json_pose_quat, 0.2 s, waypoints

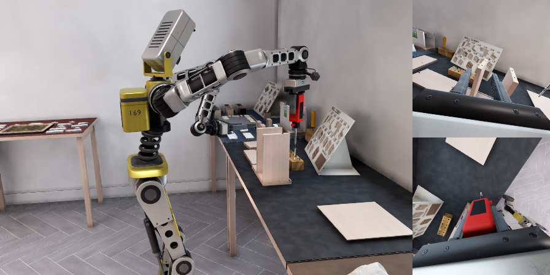R 537 -287 1168, 0 0 -100, -83 -56 0, 42. L 404 -17 1056, 99 13 -6, 13 -99 4, 44. Base. Camera -107 -1569 1432, 21 94 -25, 97 -22 -3
{"right": {"position": [0.537, -0.287, 1.168], "rotation": [0.000, 0.882, -0.470, -0.002], "gripper": 0.042}, "left": {"position": [0.404, -0.017, 1.056], "rotation": [0.031, -0.725, -0.060, -0.686], "gripper": 0.044}, "base": [0.000, 0.000, 0.000]}

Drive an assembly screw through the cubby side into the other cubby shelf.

{"right": {"position": [0.536, -0.287, 1.169], "rotation": [0.001, 0.884, -0.467, -0.003], "gripper": 0.032}, "left": {"position": [0.426, -0.012, 0.966], "rotation": [-0.008, -0.729, -0.007, -0.684]}, "base": [0.001, 0.000, 0.000]}
